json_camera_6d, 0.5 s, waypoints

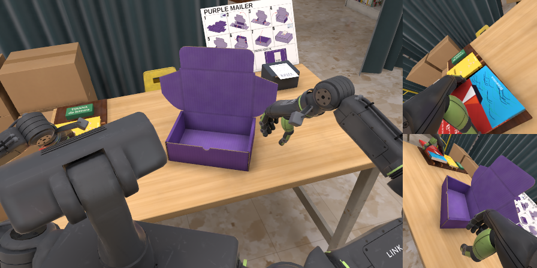R 202 6 813, 1 72 70, -68 -51 53, 35, tips 15 22 124, 21 72 126, 4 71 125, -13 71 122, -28 74 109. L -400 68 912, 6 76 65, 26 61 -75, 96, tips 16 23 117, 21 -110 120, 4 -108 125, -12 -108 121, -28 -105 101. Base. Camera 1461, -6 -76 -64
{"right": {"position": [0.202, 0.006, 0.813], "rotation": [-0.731, 0.478, -0.487, -0.682, -0.506, 0.527], "gripper": 0.035, "thumb": [0.015, 0.022, 0.124], "index": [0.021, 0.072, 0.126], "middle": [0.004, 0.071, 0.125], "ring": [-0.013, 0.071, 0.122], "little": [-0.028, 0.074, 0.109]}, "left": {"position": [-0.400, 0.068, 0.912], "rotation": [0.962, -0.219, 0.162, 0.264, 0.612, -0.745], "gripper": 0.096, "thumb": [0.016, 0.023, 0.117], "index": [0.021, -0.110, 0.120], "middle": [0.004, -0.108, 0.125], "ring": [-0.012, -0.108, 0.121], "little": [-0.028, -0.105, 0.101]}, "base": [0.000, 0.000, 0.000]}

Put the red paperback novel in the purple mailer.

{"right": {"position": [0.203, 0.006, 0.812], "rotation": [-0.731, 0.478, -0.487, -0.682, -0.507, 0.527], "gripper": 0.035, "thumb": [0.015, 0.021, 0.124], "index": [0.021, 0.072, 0.126], "middle": [0.004, 0.071, 0.125], "ring": [-0.012, 0.071, 0.122], "little": [-0.027, 0.074, 0.109]}, "left": {"position": [-0.402, 0.047, 0.893], "rotation": [0.962, -0.219, 0.161, 0.264, 0.614, -0.744], "gripper": 0.096, "thumb": [0.010, 0.017, 0.119], "index": [0.021, -0.100, 0.124], "middle": [0.005, -0.095, 0.127], "ring": [-0.011, -0.099, 0.123], "little": [-0.027, -0.103, 0.103]}, "base": [0.000, 0.000, 0.000]}
